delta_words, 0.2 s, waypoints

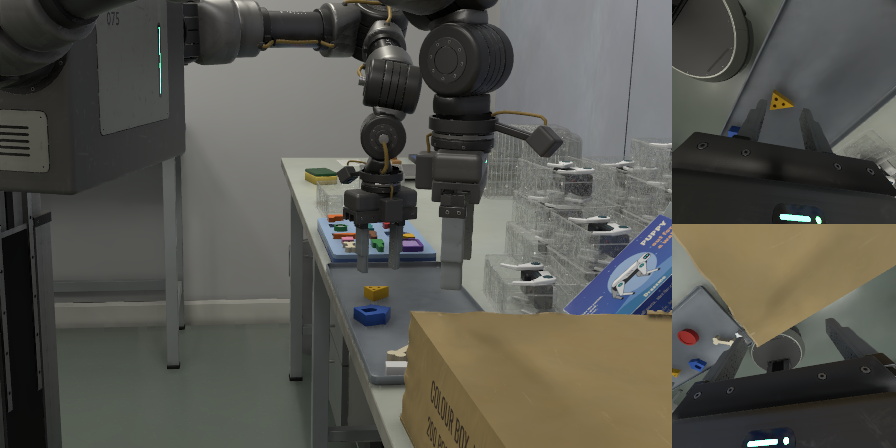R 130 248 925, 0 100 0, -22 0 -98, 110. L 75 390 1438, -1 100 1, 89 0 45, 47. Camera 452, 0 22 98, 100 -2 0

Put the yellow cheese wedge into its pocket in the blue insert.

R away 1 tipaway 0 L right 1 down 4 near 4 cw 1
